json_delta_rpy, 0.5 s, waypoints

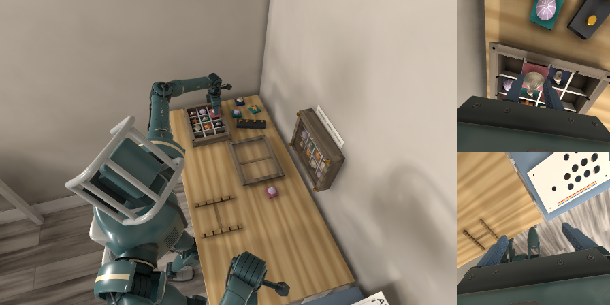R 358 -213 321, 0 0 -100, 0 -100 0, 110. L 200 755 85, -2 9 -100, 31 -95 -9, 39. Base. Camera 318 -407 1180, -2 62 -78, 100 4 0

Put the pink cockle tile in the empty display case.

{"left": {"position": {"x": 1.7, "y": 0.8, "z": -17.4}, "grip": 0.28}}
